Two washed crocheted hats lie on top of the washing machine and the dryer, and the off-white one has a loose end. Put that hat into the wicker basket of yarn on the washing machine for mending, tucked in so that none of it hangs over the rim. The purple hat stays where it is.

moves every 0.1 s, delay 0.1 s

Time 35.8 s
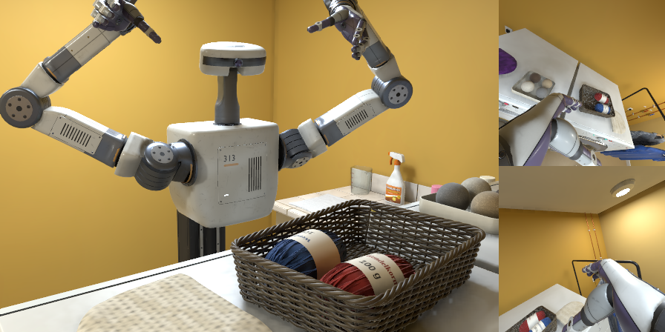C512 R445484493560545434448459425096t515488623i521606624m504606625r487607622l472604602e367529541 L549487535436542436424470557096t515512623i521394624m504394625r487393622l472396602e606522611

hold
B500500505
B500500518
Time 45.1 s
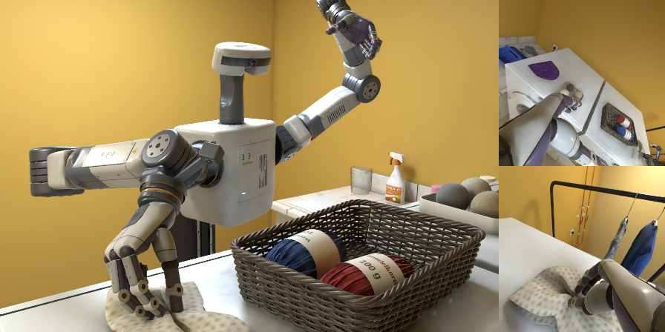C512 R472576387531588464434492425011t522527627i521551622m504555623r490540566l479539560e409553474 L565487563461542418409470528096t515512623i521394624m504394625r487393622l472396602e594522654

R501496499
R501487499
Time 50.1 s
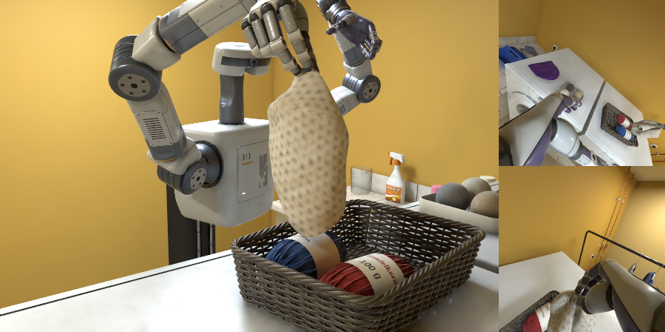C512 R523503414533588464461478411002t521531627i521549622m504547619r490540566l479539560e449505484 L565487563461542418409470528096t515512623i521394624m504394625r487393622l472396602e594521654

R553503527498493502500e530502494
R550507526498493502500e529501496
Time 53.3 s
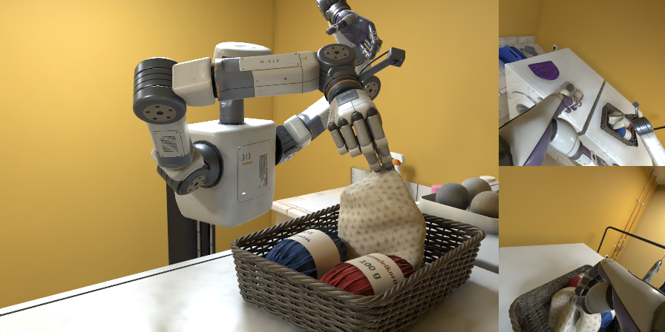C512 R551539428533588465471474408002t521531627i521549621m504547618r490540566l479539560e459515474 L565487563461542418409470528096t515512623i521394624m504394625r487393622l472396602e594522654

hold
hold
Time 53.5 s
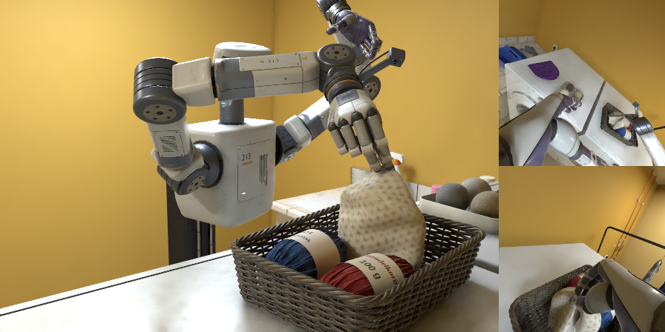C512 R551539428534588465471474408002t521531627i521549621m504547618r490540566l479539560e459515474 L565487562461542418409470528096t515512623i521394624m504394625r487393622l472396602e594522654

hold
R500510500
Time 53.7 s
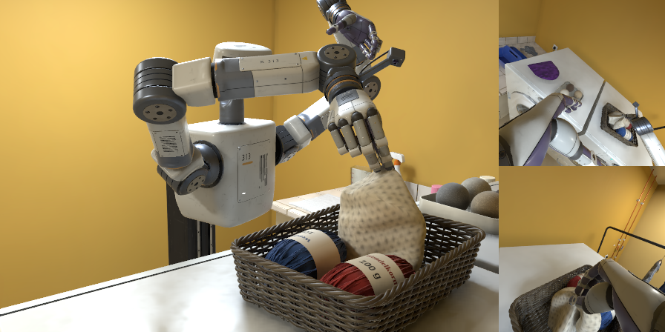C512 R551539428534588465471474408002t521531627i521549621m504547618r490540566l479539560e459515474 L565487563461542418409470528096t515512623i521394624m504394625r487393622l472396602e594522654

R501520500e498509493
R501528500
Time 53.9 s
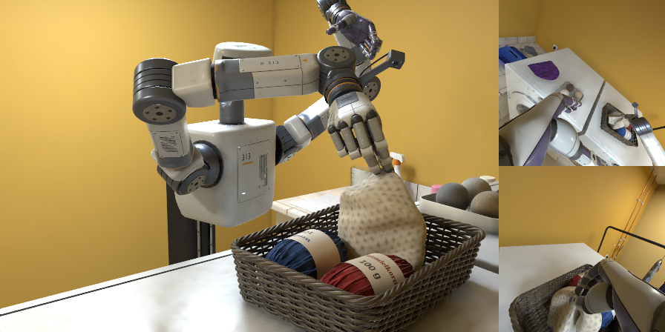C512 R551544428534588465471474408002t521531627i521549621m504547618r490540566l479539560e459517473 L565487563461542418409470528096t515512623i521394624m504394625r487393622l472396602e594522654

R501530500
R501531501
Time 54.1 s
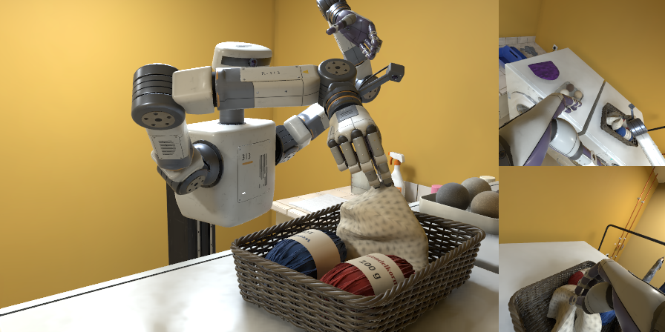C512 R551549428533588465471474408002t521531627i521549621m504547618r490540566l479539560e459519471 L565487562461542418409470528096t515512623i521394624m504394625r487393622l472396602e594521654

R501532502
R501531502
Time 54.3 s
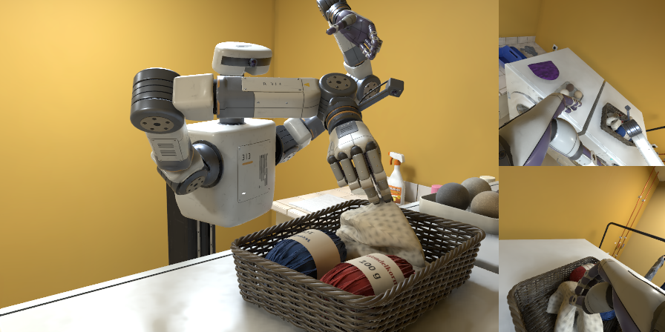C512 R551555428534587465471474408002t521531627i521549621m504547618r490540566l479539560e459520470 L565487562461542418409470528096t515512623i521394624m504394625r487393622l472396602e594522654

R501531501
R501526500
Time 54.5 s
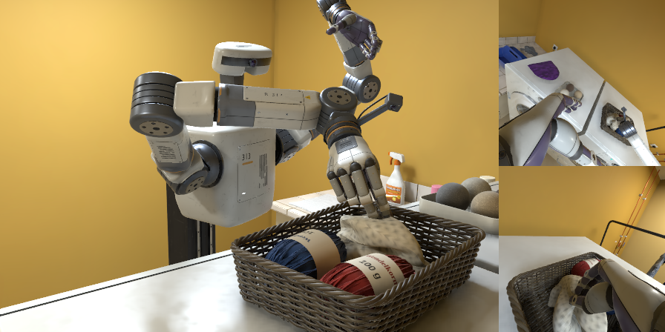C512 R551561428534587465471474408002t521531627i521549621m504547618r490540566l479539560e459522469 L565487563461542418409470528096t515512623i521394624m504394625r487393622l472396602e594522654

R501522500
R500512500
